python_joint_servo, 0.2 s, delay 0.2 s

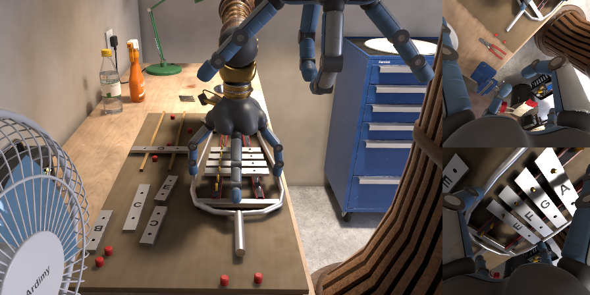R joints 11 62 -101 97 60 -83 -90, 513 133 49, 0 0 -100, -100 0 0, 173, tips 0 -96 179, 146 0 158, 0 97 179, -146 0 158. L joints -90 -67 102 140 83 -115 136, 416 414 338, 0 0 -100, 0 -100 0, 36, tips 0 28 163, 146 0 158, 0 -28 163, -146 0 157. Torso joints 524. Base. Camera 534 932 499, 1 -90 -44, -100 -1 0
right.servo_j([0.200, 1.077, -1.769, 1.687, 1.046, -1.446, -1.568])
right.gripper.move(0.173)
right.move_thumb(0.000, -0.096, 0.179)
right.move_index(0.146, 0.000, 0.158)
right.move_middle(0.000, 0.097, 0.179)
right.move_ring(-0.146, 0.000, 0.158)
left.servo_j([-1.577, -1.161, 1.779, 2.445, 1.447, -2.011, 2.379])
left.gripper.move(0.036)
left.move_thumb(0.000, 0.028, 0.163)
left.move_index(0.146, 0.000, 0.158)
left.move_middle(0.000, -0.028, 0.163)
left.move_ring(-0.146, 0.000, 0.157)
torso.move(0.524)
base.move(0.000, 0.000, 0.000)

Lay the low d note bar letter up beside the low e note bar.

right.servo_j([0.207, 1.107, -1.764, 1.709, 1.073, -1.455, -1.561])
right.gripper.move(0.172)
right.move_thumb(0.000, -0.095, 0.179)
right.move_index(0.147, 0.000, 0.157)
right.move_middle(0.000, 0.096, 0.179)
right.move_ring(-0.147, 0.000, 0.158)
left.servo_j([-1.576, -1.161, 1.778, 2.445, 1.446, -2.011, 2.379])
left.move_index(0.146, 0.000, 0.157)
left.move_middle(0.000, -0.029, 0.163)
